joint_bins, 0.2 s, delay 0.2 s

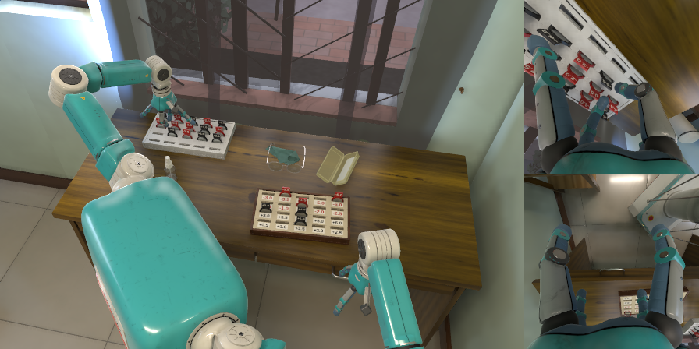R joints 74 71 -42 119 102 -107 -23, 397 -277 182, 0 0 -100, 0 100 0, 126, tips 0 -73 123, 72 0 123, 0 72 123, -72 0 123. L joints 70 124 -83 105 -69 73 -139, 288 615 110, 0 -1 -100, -68 -73 1, 16, tips 0 15 123, 92 0 112, 0 -15 123, -94 0 111. Torso joints 304. Base. Camera -80 -592 1197, 35 56 -75, 85 -53 0

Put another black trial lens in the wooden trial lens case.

128 128 128 128 128 128 128 255 128 128 128 128 128 128 128 128 128 128 128 128 128 128 128 128 128 127 128 33 128 128 128 128 128 128 128 128 128 128 128 128 128 128 128 128
